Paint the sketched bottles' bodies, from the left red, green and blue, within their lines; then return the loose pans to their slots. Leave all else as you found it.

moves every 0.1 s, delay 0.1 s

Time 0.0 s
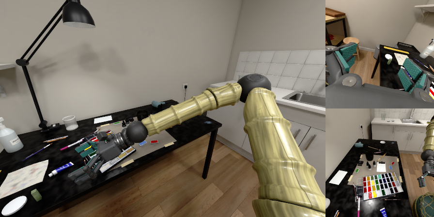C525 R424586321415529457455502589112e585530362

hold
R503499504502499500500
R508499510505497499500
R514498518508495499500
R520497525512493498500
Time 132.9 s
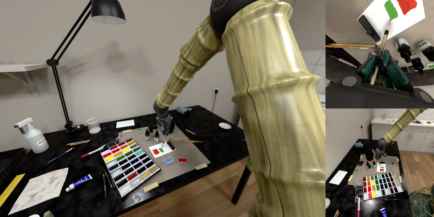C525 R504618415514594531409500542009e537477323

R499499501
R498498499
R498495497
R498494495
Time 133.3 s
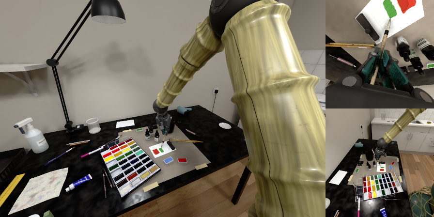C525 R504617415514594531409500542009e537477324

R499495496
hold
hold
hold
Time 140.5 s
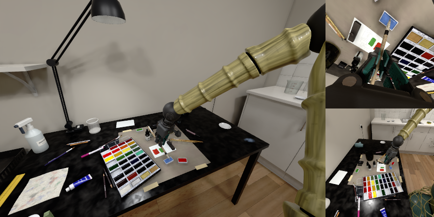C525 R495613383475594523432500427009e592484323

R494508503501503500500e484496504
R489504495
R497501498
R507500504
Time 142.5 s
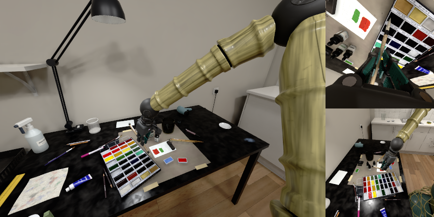C525 R467606377474594522437501422009e573481326

R454501489500494501500
R461501490500494501500e474506511
R472501493500496501500
R482502496500498501500
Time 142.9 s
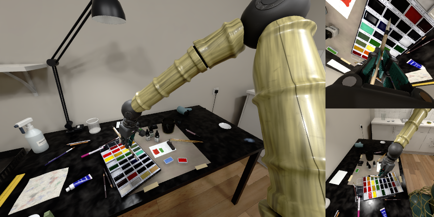C525 R449606373472594519444501417009e558481330

R489500498500498501500
R494500498
hold
hold
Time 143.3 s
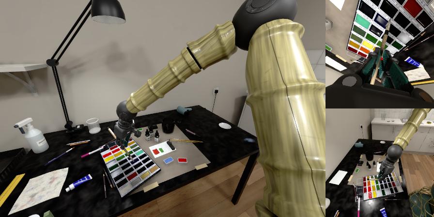C525 R445607372471594519446500416009e554482331

hold
hold
R500503504
R500506509
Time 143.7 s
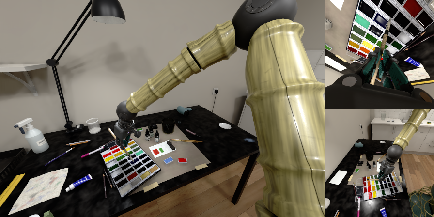C525 R445607372471594519446500416009e554482332

R500511515
R501513518
R501513515
R500511509500500499500
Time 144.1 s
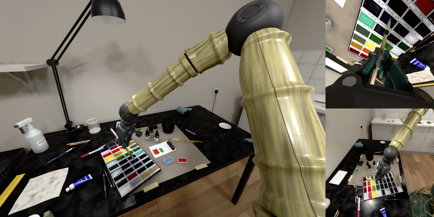C525 R445611377471594519446500416009e553486335

R495507501
R492504495e492501502
R498502498e500502502
R505500504e506502502
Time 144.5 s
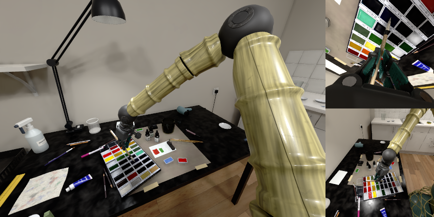C525 R443615378472594519446500416009e550488338

R501500501
R493499494
R492496492
R497490497
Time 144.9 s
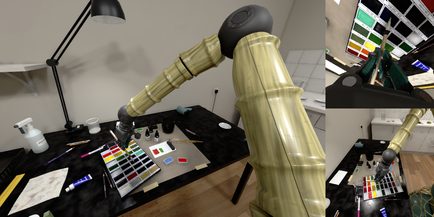C525 R443615378472594518446500416009e549487337

R505486501
R513483504499498500500
R527482507499494500500
R541484511500491500500e560515507
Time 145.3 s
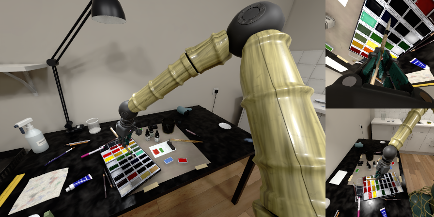C525 R446608379472594518448500415009e554486336

R550490514500489500500
R553495514500488500500
R553500514500488499500e565528504
R553503514500489499500
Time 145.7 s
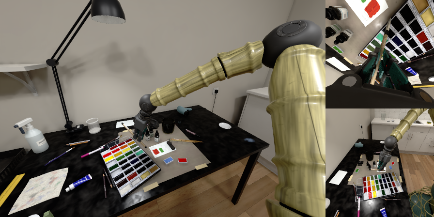C525 R467605384468594513462500407009e581494339

R548507513500490500500
R540509511500491500500
R528510508500494499500
R517510505500496499500e516514502
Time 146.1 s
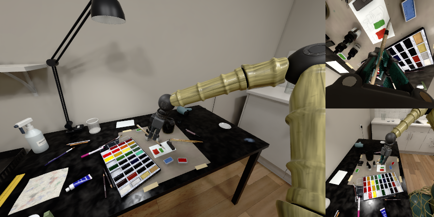C525 R486608390467594508476500403009e604506339

R507507502
R503505500
hold
hold
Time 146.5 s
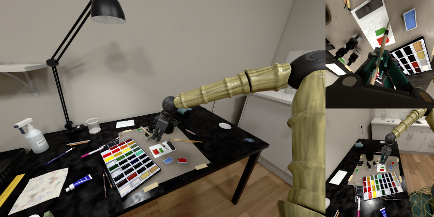C525 R490611390467594507479500402009e609510339

R499500500
hold
hold
hold
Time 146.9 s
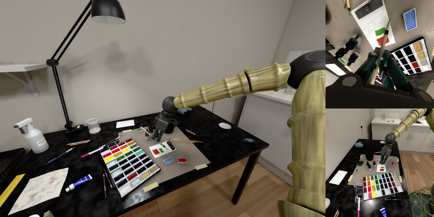C525 R490611390467594507478500402009e609510339

hold
R499499500
hold
hold
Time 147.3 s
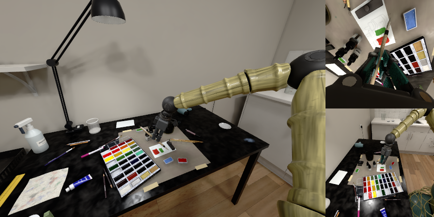C525 R490611391467594507478500402009e609510339

hold
R500505504
R500510509
R499514511
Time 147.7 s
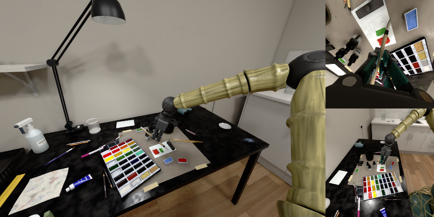C525 R490612392467594507478500402009e608511340

R499513509500500501500
R498510505
R498506503
R499503504
